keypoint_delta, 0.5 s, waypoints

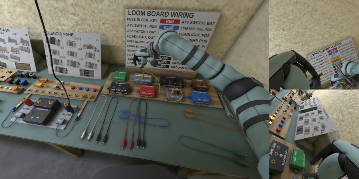R 21 334 466, -11 98 14, -79 -18 59, 12, tips 13 22 104, 13 57 105, 5 37 63. L -100 -50 229, 48 87 14, -7 20 -98, 2, tips 14 -27 91, 16 -45 92, 5 -38 52. Base. Head -3 43. Camera 544, 0 74 67, 100 0 0

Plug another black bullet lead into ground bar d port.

R597512495460498506450484500t500500500i500500500m500500500 L500500500500499504499501496t502481491i505520483m500500500 B500500500
